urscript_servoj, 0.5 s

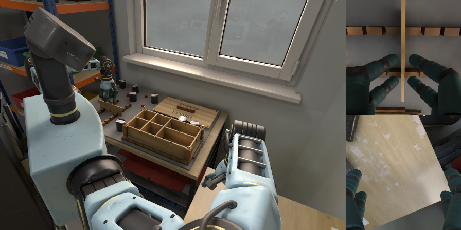R joints -4 122 13 126 -60 78 127, 364 -303 206, 0 0 -100, 0 100 0, 112, tips 19 -66 131, 19 66 131, -19 66 131, -19 -66 131. L joints 71 108 -77 102 -85 83 25, 318 560 99, 0 0 -100, 87 50 -1, 13, tips 19 15 131, 19 -15 131, -19 -15 131, -19 15 131. Torso joints 641. Base. Camera 35 -483 700, 49 67 -56, 83 -55 6
servoj([-0.0708, 2.1220, 0.2241, 2.1925, -1.0392, 1.3624, 2.2183]) # right
rq_move(0) # right
set_thumb([0.019, -0.066, 0.131]) # right
set_index([0.019, 0.066, 0.131]) # right
set_middle([-0.019, 0.066, 0.131]) # right
set_ring([-0.019, -0.066, 0.131]) # right
servoj([1.2367, 1.8781, -1.3501, 1.7854, -1.4914, 1.4566, 0.4365]) # left
rq_move(225) # left
set_thumb([0.019, 0.015, 0.131]) # left
set_index([0.019, -0.015, 0.131]) # left
set_middle([-0.019, -0.015, 0.131]) # left
set_ring([-0.019, 0.015, 0.131]) # left
set_torso([0.641])
set_base([0.000, 0.000, 0.0000])

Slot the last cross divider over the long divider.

servoj([1.2206, 1.8741, -1.3781, 1.7842, -1.4987, 1.4133, 0.4362]) # left
set_index([0.019, -0.014, 0.131]) # left
set_ring([-0.019, 0.014, 0.130]) # left
set_base([0.000, 0.000, 0.0001])
